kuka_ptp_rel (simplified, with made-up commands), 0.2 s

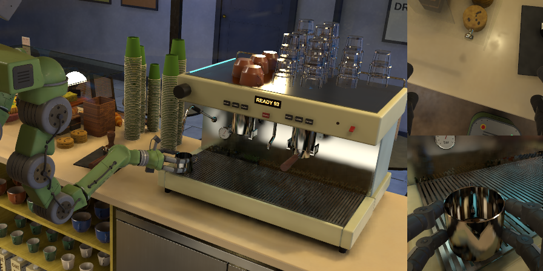R joints 2 -21 35 96 127 50 -65, 608 -327 142, 85 -47 -23, -48 -88 0, 61, tips 19 -38 146, 18 38 147, -18 36 146, -18 -39 147. L joints 16 -26 92 78 114 155 -156, 488 312 254, 45 13 -88, 26 -96 0, 126, tips 18 74 147, 18 -74 147, -18 -74 147, -18 74 147. Torso joints 783. Camera -868 -1275 901, 81 47 -35, 52 -85 6

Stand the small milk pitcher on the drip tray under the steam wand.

R: GRIP(63.4)
R: SET_thumb({thumb_x 0.0, thumb_y -2.0, thumb_z 0.0})
R: SET_index({index_x 0.0, index_y 2.1, index_z 0.2})
R: SET_middle({middle_x 0.0, middle_y 2.4, middle_z 0.1})
R: SET_ring({ring_x 0.0, ring_y -2.1, ring_z 0.0})
